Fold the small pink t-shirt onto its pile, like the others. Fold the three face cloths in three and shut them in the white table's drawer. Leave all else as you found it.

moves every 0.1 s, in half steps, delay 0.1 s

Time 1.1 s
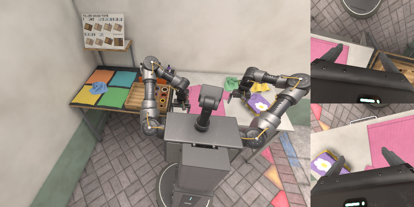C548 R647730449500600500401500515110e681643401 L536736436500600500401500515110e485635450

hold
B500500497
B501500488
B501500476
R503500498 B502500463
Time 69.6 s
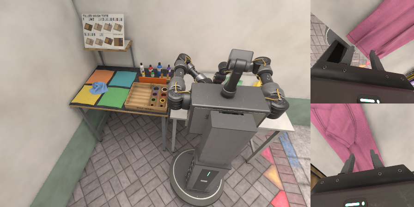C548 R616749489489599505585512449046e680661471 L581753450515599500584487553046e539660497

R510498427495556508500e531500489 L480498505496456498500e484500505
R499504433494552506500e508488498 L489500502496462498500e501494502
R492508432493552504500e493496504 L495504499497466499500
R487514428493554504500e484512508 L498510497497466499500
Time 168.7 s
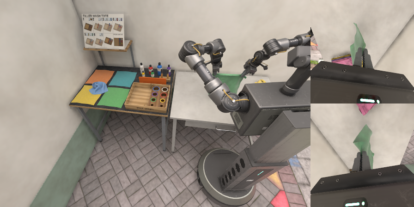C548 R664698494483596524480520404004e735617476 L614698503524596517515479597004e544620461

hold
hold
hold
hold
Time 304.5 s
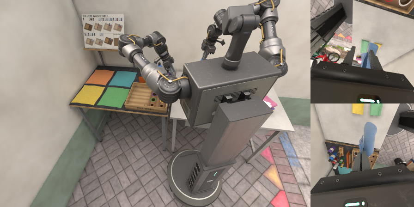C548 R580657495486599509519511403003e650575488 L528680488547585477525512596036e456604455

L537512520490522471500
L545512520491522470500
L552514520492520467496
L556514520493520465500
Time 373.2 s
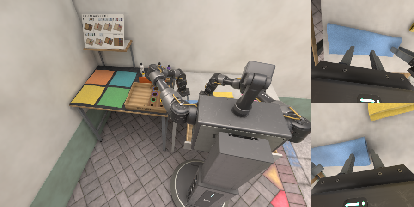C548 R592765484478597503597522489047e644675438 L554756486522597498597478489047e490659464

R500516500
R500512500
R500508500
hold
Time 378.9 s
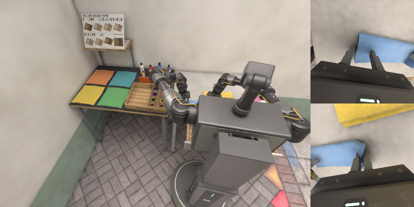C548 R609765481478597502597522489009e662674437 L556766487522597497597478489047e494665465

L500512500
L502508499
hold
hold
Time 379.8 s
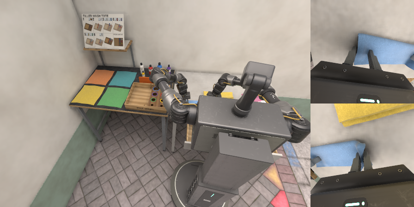C548 R609765481478597502597522489009e662674437 L557768486522598497597478489035e496666466

L511500498
L508500498500500500494
L508500498
L508502498500500500493
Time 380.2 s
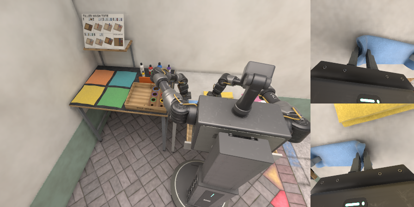C548 R609765481478597502597522489009e662674437 L559768486522597497597478489022e497666466

L509502499
L509502499
hold
hold
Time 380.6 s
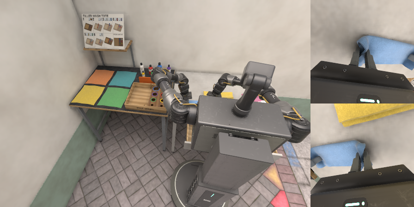C548 R609765481478597502597522489009e662674437 L561768486522597498597477489016e498666466

hold
L499502498500500500492
L500502500500500500492
L500502500500500500492
L497504499500500500494
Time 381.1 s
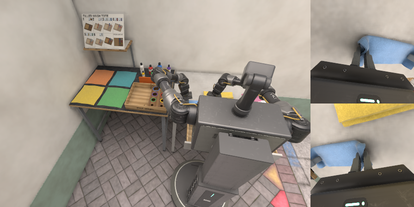C548 R609765481478597502597522489009e662674437 L561767486523597498597477489012e498666466

L497506499500500500494
L497506499499500503494
L497504499499500503494
L497506499499500503495
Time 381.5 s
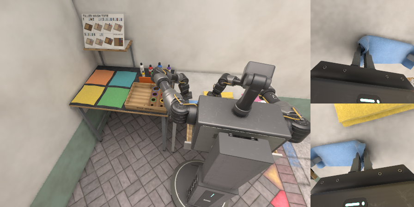C548 R609765481478597502597522489009e662674437 L561767486523597498597477489010e498666466

L496508500500500500495
L495508499500500500495
L495508499499500503495
hold
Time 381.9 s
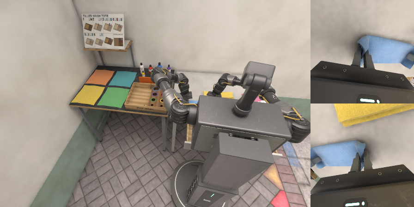C548 R609765481478597502597522489009e662674437 L561767486523597498597477489010e497666466

L497508499
hold
hold
hold
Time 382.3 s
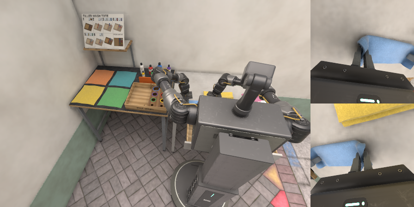C548 R609765481478597502597522489009e662674437 L561767486523597498597477489010e498666466

R500496500 L496502498
R502492499 L496496498
R502484499 L496486498500498500500
R502480496 L500476496
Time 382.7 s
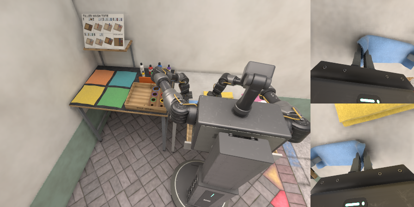C548 R609764481478597502597522489009e663673437 L561765486523597498597477489009e497665466

R503476493 L501468495
R505476492500498500500 L503466493
R507478491 L505470492
R506484490 L505478492
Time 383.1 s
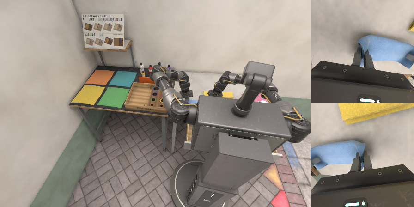C548 R610759480478597502597523490009e666670437 L562759484523597498597477490009e496661466

R508488486 L509486488
R514492477e531488493 L513490478
R522494466 L520494467
R527494456 L527494456
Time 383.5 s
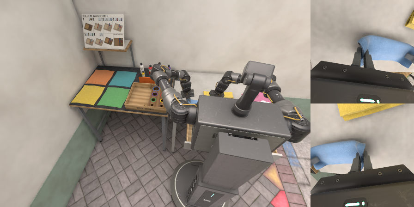C548 R612757475478597502597522490009e672668436 L564757481523597498597477490009e497660466

R533496446500500500500 L533496446
R537496438500502500500 L537494441
R539496432 L538496435500502500500e533500508
R538496431 L539498432e536498509
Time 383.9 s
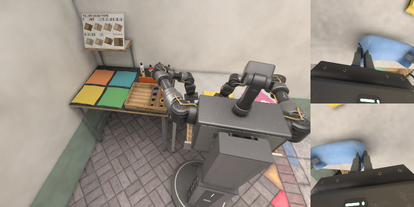C548 R620756463478597503597523489009e685669432 L572756468523597498597477489009e501660468

R538498431 L537498434
R536500432 L535498435498502501500
R535502430500502500500 L534500433
R535502426 L535502430
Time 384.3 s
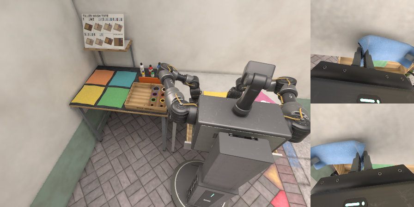C548 R627756449478597503597523488009e697670426 L579756454522597497597477488009e510661469

R537504422498502501500 L538504426500502500500
R537506417497502499500 L537506422500504500500
R538510415499502498500 L537510417
R537512413500504500500e546510463 L537510417500504500500e584514496
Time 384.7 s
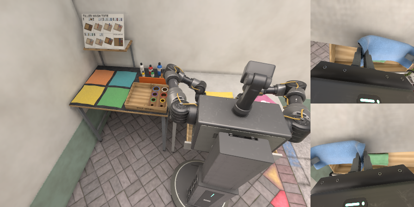C548 R635757432478597504597522487009e707672419 L587757438523597497596477487009e523665470

R533512415 L533512422
R530512422 L530512426
R523514433497502499500 L524514435500502500500
R516516441 L517516443500504500500
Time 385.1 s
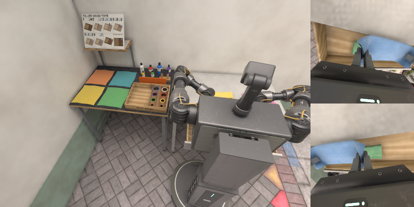C548 R641760416477597504596523485009e715675411 L594760423523597497596477485009e540669468

R510518447500502500500 L511518452
R508520455500502500500 L505520457
R505524457500502500500 L504524460
R504528460 L505528465501502502500
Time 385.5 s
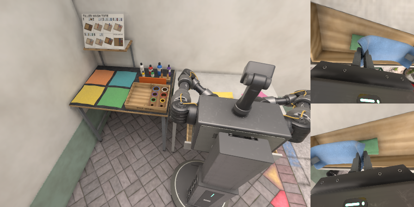C548 R643764406478597504596523484009e718681407 L596764414523597496596477484009e549675465

R503532466500502500500 L502530468
R504534472 L501532471500502500500
R504534479 L501534478
R502534485 L501534486
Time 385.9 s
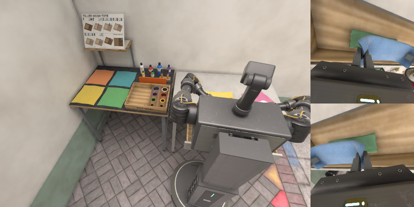C548 R644771400478597504596523484009e719688402 L596771408522597496596477484009e553683462

R501534490 L500536493
R501536495 L500536496
R499538498e500522484 L499538498
R500540500 L499538498e490528492
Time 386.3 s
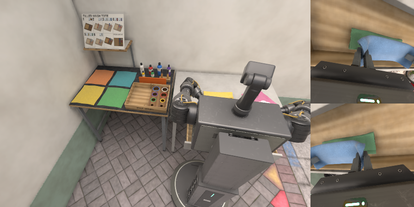C548 R644778398478597504596523484009e720694398 L596778407522597496596477484009e551690460

R500538500 L499538498
R502536499 L500536500
R502532499 L500534500
R502530499 L498530501
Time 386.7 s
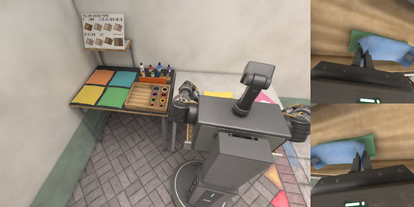C548 R644786398478597504596523484009e720699394 L597786407522597496596478483009e548696459

R502526499 L499526498
R500522500 L500524500
R500522500 L499522498
R500520500 L498518501
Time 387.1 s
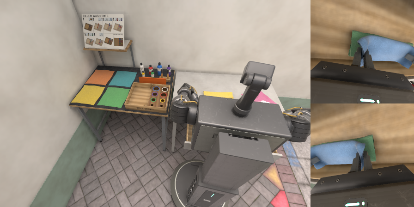C548 R644791398478597504596523484009e719702392 L596791406522597496596477484009e546700457

R500514500 L500514500
R499508498 L500510500
R500504500
hold
